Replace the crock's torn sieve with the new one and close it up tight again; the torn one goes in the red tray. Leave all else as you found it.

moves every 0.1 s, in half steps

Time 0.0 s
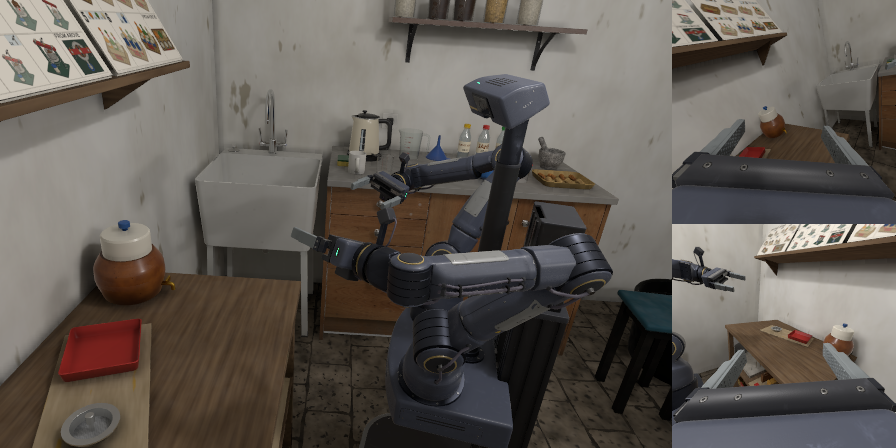C523 R532612564429507430431477568110e632580562 L497594454435507576571541557110e612589426

hold
R500496500 L500496500
R500488500e500488500 L500488500e500488500
R500478500e500476500 L500478500e500476500
R500466500e499462502 L500466500e500464500
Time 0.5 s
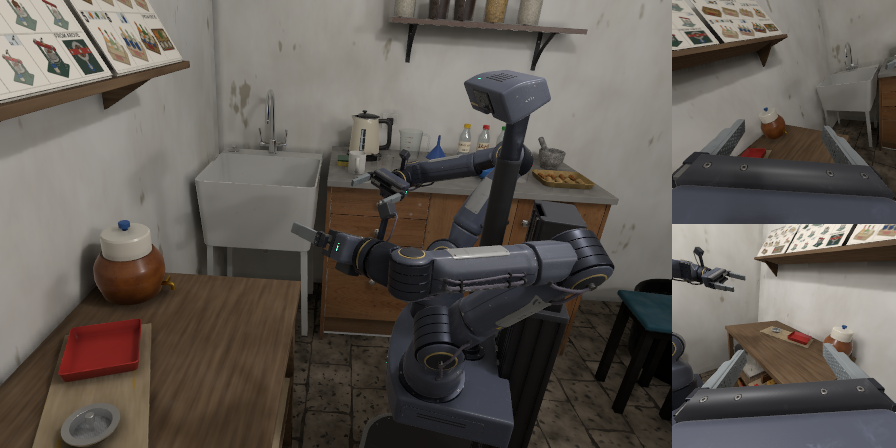C523 R532609564429507430431477568110e632578562 L497591454435507576571541557110e612587426

R500458500e500458500 L500458500e500458500
R500446500e503456499 L500446500e500454500
R500446500e503456497 L500446500e499454502
R500448500e503456499 L499448502e499456502
R500454500e500456500 L499452502e500456500
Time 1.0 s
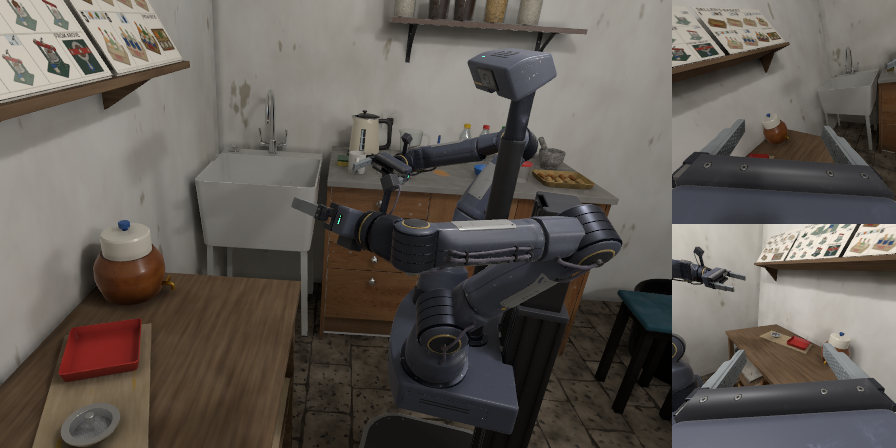C523 R532596564429507430430477568110e633567561 L497578454435507576571541557110e612575426

R500454500e500456500 L500454500e500456500
R500458500e497456501 L501460498e500458500
R499458502e499456502 L500458500e500456500
R500456500e499456502 L500456500e500456500
R500454500e500456500 L500454500e500456500
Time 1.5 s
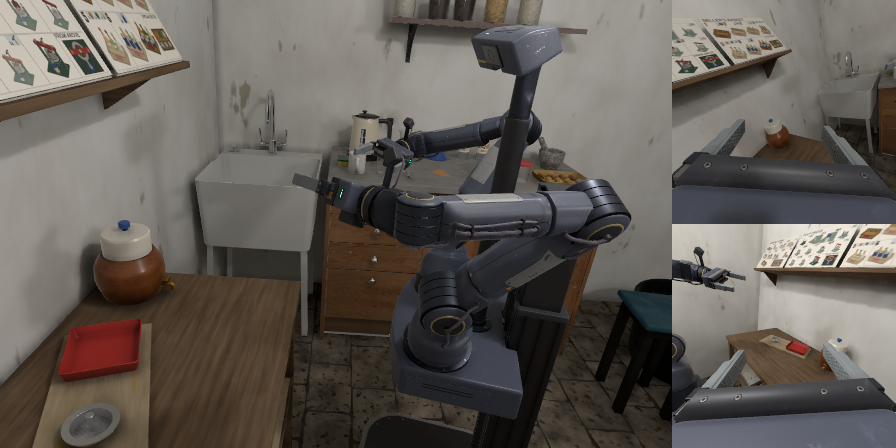C523 R532585564429507430430477568110e633555561 L497567454435507576571541557110e612564426

R500458500e498456499 L500458500e500456500
R500460500e497456501 L500458500e500458500
R498456499e500456500 L500454500e500456500
R498454499e500456500 L500456500e500456500
R500454500e500456500 L500456500e500456500
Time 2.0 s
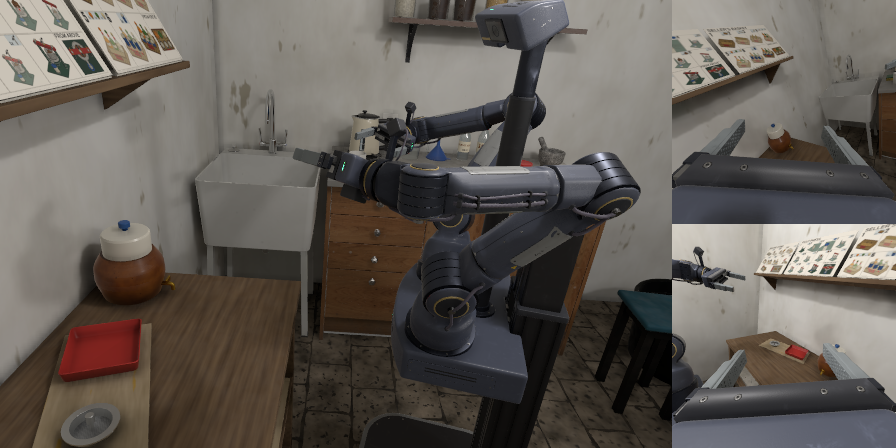C523 R532573564429507430430477568110e633544561 L497556454435507576571541557110e612553426

R499456502e500456500 L498456499e498456499
R500458500e500458500 L498456499e498458499
R500460500e500458500 L499460502e500458500
R500464500e497456501 L499464502e501458498
R500474500e494458504 L500474500e501462498
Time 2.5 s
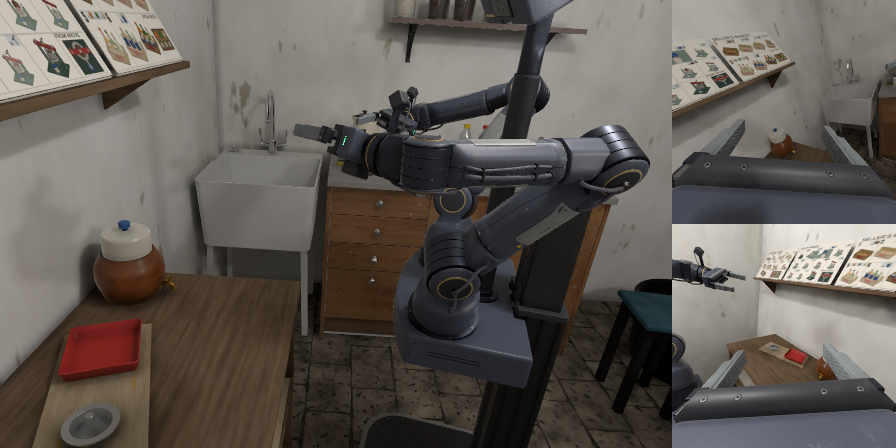C523 R532563564429507430430477568110e633533561 L497545454435507576571541557110e612542426

R500484500e497474503 L500484500e501476498
hold
R500498500
hold
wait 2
B500500502
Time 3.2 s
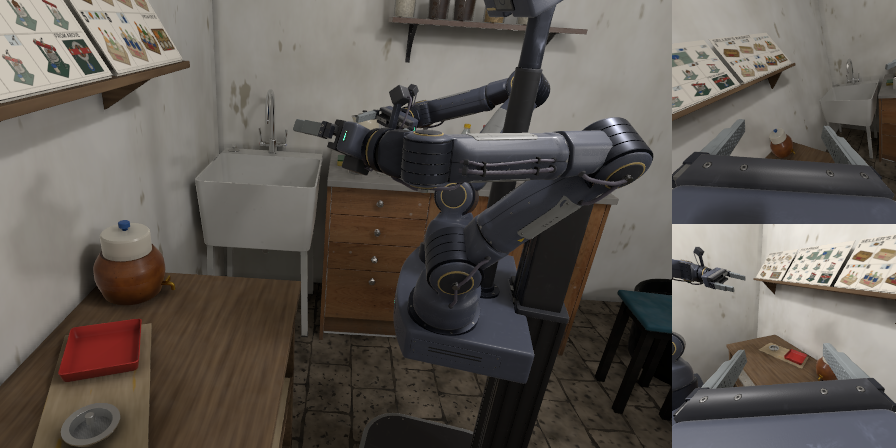C523 R532562564429507430430477568110e632530562 L497544454435507576571541557110e612539426

B500499506
B501497513
B501496521
B501494528
B502493534
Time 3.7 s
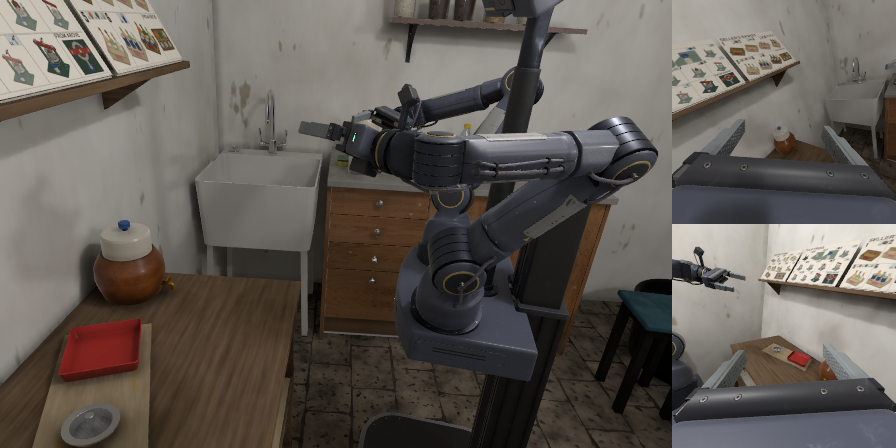C523 R529562562433507426427477564110e629530565 L500544451431507572568541561110e616539428

B503492542
B503491548
B503489555
B503488559
B504487565
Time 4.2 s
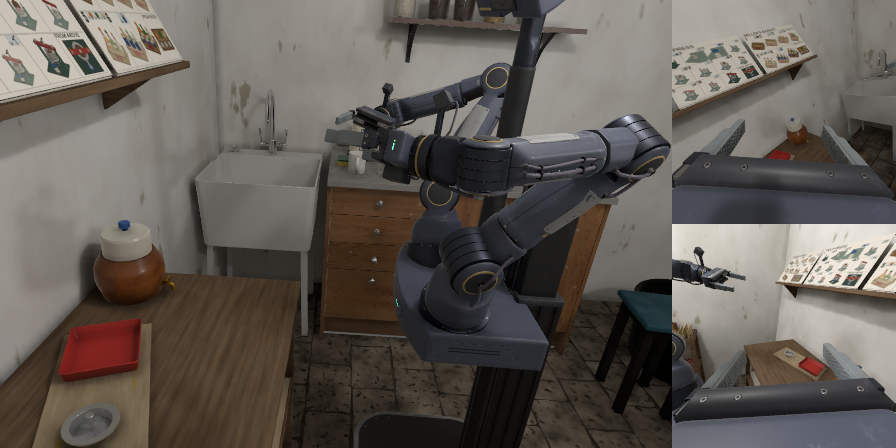C523 R520562555445507417418477552110e616530575 L508544441421507560557541571110e628539438

B504486570
B504486574
B505485578
B505484581
B505483585
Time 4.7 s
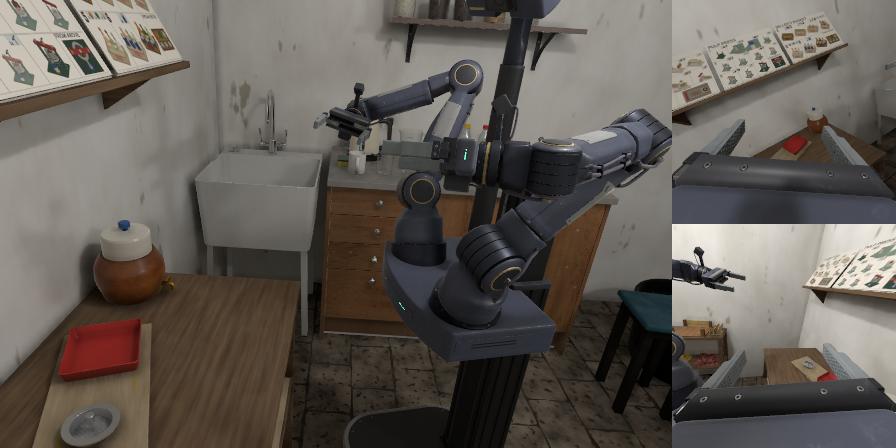C523 R506562540472507404406477526110e594530586 L528544427407507535535541584110e642539457

B505483588
L500500500 B506483589
B506483589
B506483590
B505483588
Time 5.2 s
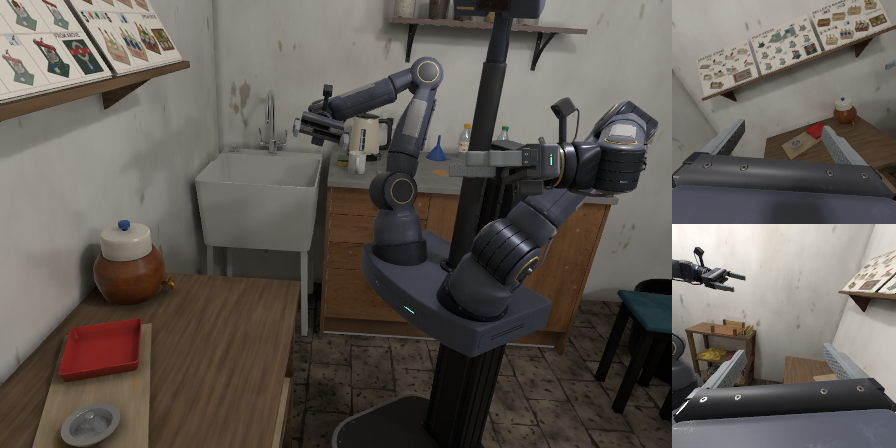C523 R496562519503507400403477496110e566530590 L552544419400507504507541591110e651539482

B505482590
B505483586
B506483585
B505484581
B505485579
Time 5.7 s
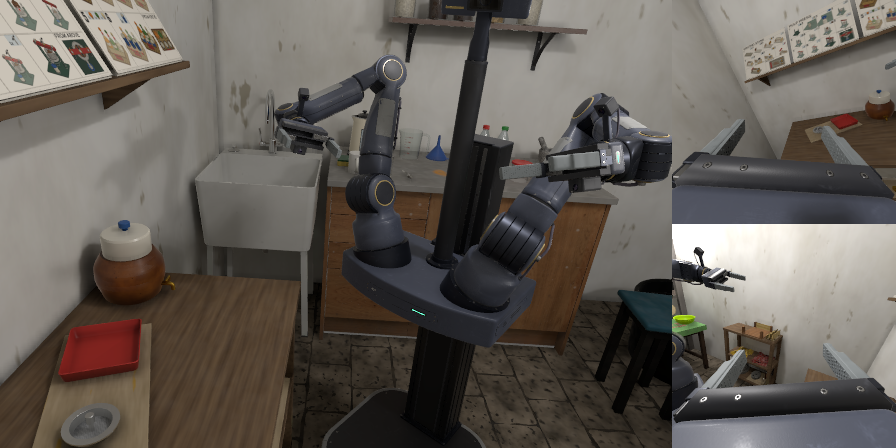C523 R494562497533507406409477466110e538530586 L578544418404507473479541589110e653539510

B505486574
B504486569
B504487566
B503489559
B503490554
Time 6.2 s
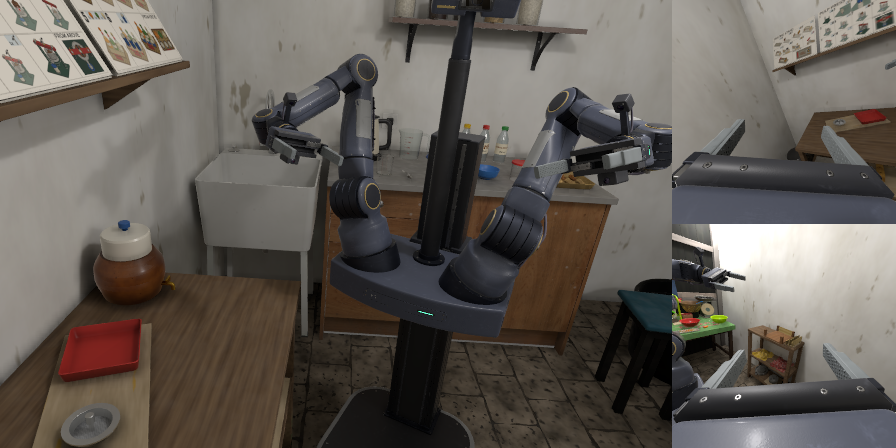C523 R497562479555507417420477445110e518530577 L597544424413507451458541581110e648539530

B502490548
B503491541
B502493535
B502495528
B501496520
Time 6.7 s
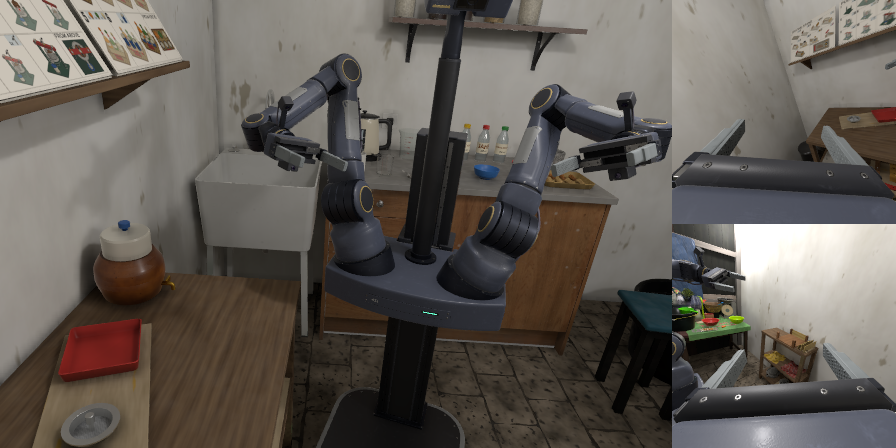C523 R500562470566507425428477435110e508530569 L607544428421507440447541574110e643539542

B501497513
hold
hold
hold
R481506509508506501460
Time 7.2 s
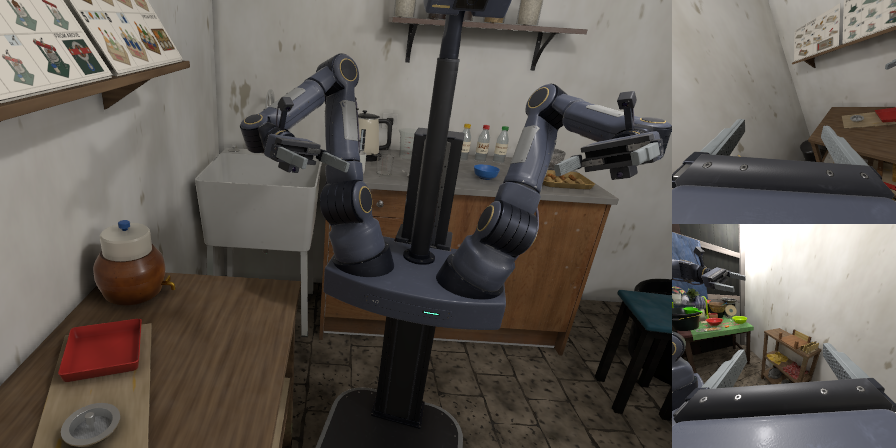C523 R501562468568507427430477433110e506530568 L609544430422507437445541573110e641539543

R459516520517514501460
R432524532526522500460
R413532541535526500500
R396538550539532499464
R386542554542536498500
